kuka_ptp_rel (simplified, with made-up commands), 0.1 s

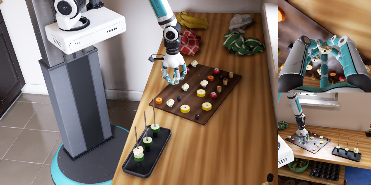R joints -38 41 116 0 22 -50, 417 282 874, 0 0 -100, 3 100 0, 30, tips 0 -22 146, 22 -7 146, 14 19 146, -14 19 146, -22 -7 146. Torso joints 780. Base. Camera 1431 -606 1797, -67 45 -59, 61 79 -8

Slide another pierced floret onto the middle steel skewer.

PTP_REL {A1 1.67, A2 -2.14, A3 0.57, A4 -0.02, A5 1.61, A6 -1.89}
GRIP(14.8)
